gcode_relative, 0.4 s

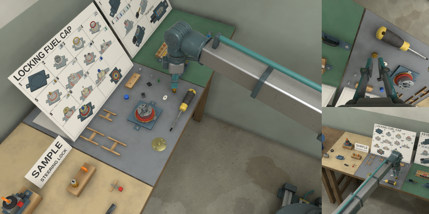R 679 -506 59, 0 0 -100, -2 100 0, 14. Base. Camera 748 157 828, -2 -58 -81, -100 2 1

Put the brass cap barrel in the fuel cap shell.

G91 G1 X-0.2 Y0.1 Z-3.1 A0.1 B0.4 C0.6 S13.2
